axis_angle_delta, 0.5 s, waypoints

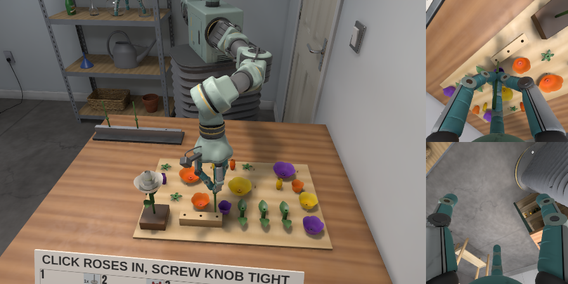R 348 -399 343, 0 0 -100, 0 100 0, 142, tips 0 -82 147, 71 41 147, -71 41 147. L 305 799 145, 1 13 -99, 85 -53 -6, 0, tips 0 7 147, 7 -4 146, -7 -3 147. Base. Camera 492 1307 672, -28 -76 -58, -94 34 0

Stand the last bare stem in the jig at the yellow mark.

right position: 0.0 0.0 0.0; rotation: 0.49 -0.87 0.09 0.1
left position: 1.5 -21.2 3.5; rotation: -0.07 0.07 -0.99 32.2; gripper: 0.1; thumb: 0.0 -0.7 -0.4; index: -1.0 0.5 -0.6; middle: 1.0 0.6 -0.7
base: 0.0 0.0 0.0
